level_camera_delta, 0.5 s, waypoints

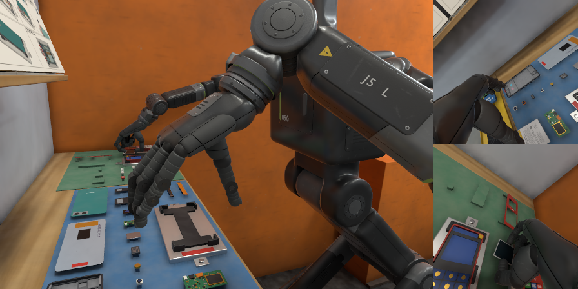R -333 299 1090, 0 100 0, -100 0 -9, 18, tips 17 23 106, 17 70 108, 6 44 67, -10 42 59, -22 40 54. L -29 149 324, 0 100 0, 95 -1 30, 96, tips 15 12 123, 21 -106 124, 4 -106 125, -13 -107 122, -28 -104 102. Base. Camera 316, 1 23 97, 100 -3 0

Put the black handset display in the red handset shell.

R530473448500478498485t500503499i500496499m500500501r500499501l500500500 L500500500 B500500500
